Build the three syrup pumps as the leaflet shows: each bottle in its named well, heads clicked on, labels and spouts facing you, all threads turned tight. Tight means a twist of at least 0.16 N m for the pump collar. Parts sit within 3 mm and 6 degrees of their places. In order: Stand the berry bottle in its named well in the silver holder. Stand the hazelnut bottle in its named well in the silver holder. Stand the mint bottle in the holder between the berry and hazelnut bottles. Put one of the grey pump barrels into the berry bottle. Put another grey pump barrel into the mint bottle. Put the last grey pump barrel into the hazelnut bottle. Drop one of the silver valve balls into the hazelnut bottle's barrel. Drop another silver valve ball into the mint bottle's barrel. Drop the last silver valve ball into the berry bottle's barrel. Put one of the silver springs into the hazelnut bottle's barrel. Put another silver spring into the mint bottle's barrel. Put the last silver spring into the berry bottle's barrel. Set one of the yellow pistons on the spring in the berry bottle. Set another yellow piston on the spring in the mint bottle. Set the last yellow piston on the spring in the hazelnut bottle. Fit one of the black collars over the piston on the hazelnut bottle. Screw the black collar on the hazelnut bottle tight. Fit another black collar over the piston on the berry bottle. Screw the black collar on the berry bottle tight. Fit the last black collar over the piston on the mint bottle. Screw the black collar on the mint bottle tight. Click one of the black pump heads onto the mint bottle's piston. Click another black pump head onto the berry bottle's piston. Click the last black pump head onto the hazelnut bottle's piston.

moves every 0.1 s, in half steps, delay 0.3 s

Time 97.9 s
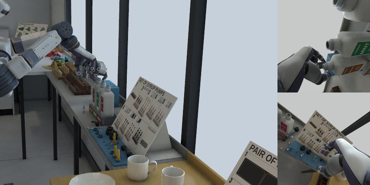C514 R446582649500600500593500538038t515521625i523573625m507573625r490540566l479539559e378575583 L447610763487571570402503478022t515479624i515427625m507457566r490460558l478459553e383555790

Lr500500502l500500502
Lr500500502
Lm500500501r500500502
Lr500500502
Rt500497500i500505501m499495498
Rt500487501i498515502m498483487
Rt500476500i496524500m499472467
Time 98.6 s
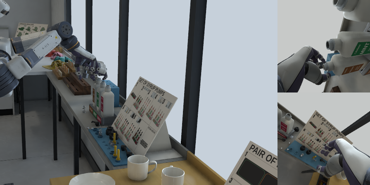C514 R446582649500600500593500538038t515521625i523573625m507573625r490540566l479539559e378575583 L447610763487571570402503478022t515479624i515427626m506457574r490460565l478461559e383555790

Rt500472498i493525497m500478459
Rt500480497i494517496m501490466
Ri496508498m501497486
Rm501499494
Rm500500497
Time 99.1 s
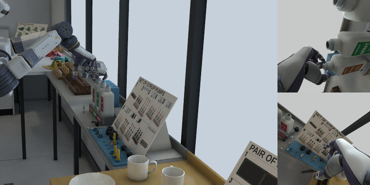C514 R446582649500600500593500538064t515494624i518601625m505544586r490540566l479539559e378575583 L447610763487571570402503478022t515479624i515427626m506457574r490460566l478461559e383555790

hold
hold
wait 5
R500512508500496500500t500508502i500496502 L500484500
R499524517500492500500t500516500i500489502 L497468503
R497536524500486500500t500517497i500489501 L481456520495500497500
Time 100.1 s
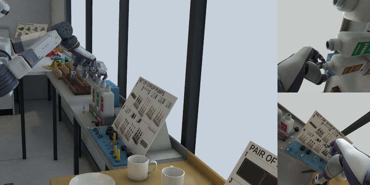C514 R446582649500600500593500538072t515488623i515606624m506543574r490540566l479539559e378575583 L447610763487571570402503478022t515479624i515427626m506457574r490460566l478461559e383555790

R496540528500484500500t500513493i500491500 L460458541489498497500
R495542533500484500500t501512486i500495498 L440464564484496496500e451472592
R496542535500484500500t501510486i500492489 L429474576480496496500e440478604
R497544532500484500500t501511490i500489483 L424478581480496496500e429486609
R497544530500482500500t501510496i501490485 L424478580478496496500e420496608
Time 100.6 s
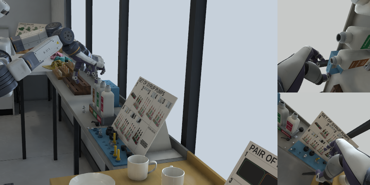C514 R446589653500600500589500546044t515508619i515591626m506543574r490540566l479539559e378575583 L442602768487574566403504477022t515479624i515427626m506457574r490460566l478461559e379551797

R495544531500482500500t500506499i501490492 L424478580478494496500e412500602
R497542532500484500500t500505500i501490498 L422478582478494496500e402504597
R497544532500484500500t501505499i501494499 L422478582480496498500e396508590
R497544530500484500500t501505500i501495500 L424480581480496498500e389514582
R497544530500484500500t500497500i500499499 L424480581480496496500
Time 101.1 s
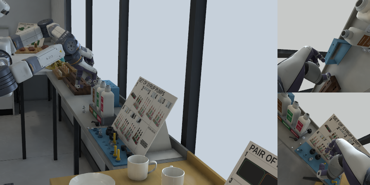C514 R445600661500600500581500559021t517523607i516574608m506543574r490540566l479539559e378575583 L423596787489585551404503474022t515479624i515427626m506457574r490460566l478461559e361548823

R497544530502484499500t500497499i501495498m500500498r500500499l500500499 L424480580480496496500
R497542532502482499500t500501500i500497500m501500500r500500501l500500501 L424478580480496496500
R497544530500482500500m500500501r500500501l500500501 L422478580480494496500
R497544530500484500500t500501500m500500501 L422478582477494494500
R497544532500484500500t500504498i501495498m500500498r500500498l500500498 L422480582479496494500
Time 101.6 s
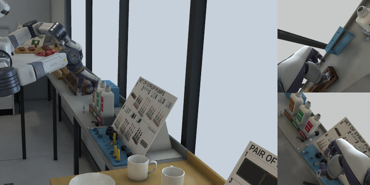C514 R444610669500600500572500569016t517525606i518567607m506543573r490540565l479539559e381576585 L405592806491593536405502470022t515479624i515427626m506457574r490460566l478461559e333552843

R495542533500484500500t500500499i500498499m500501500r500500499l500500499 L424480581479496494500
R497542530500484500500t500504499i500496499m500500499r500500498l500500498 L424480580479496494500
R497544530500484500500t500499501i499503501m500500501r500500501l500500501 L424480581479496494500
R499544530500482500500m500500501 L424480580480496496500
R497544532500482500500 L428482574482496495500
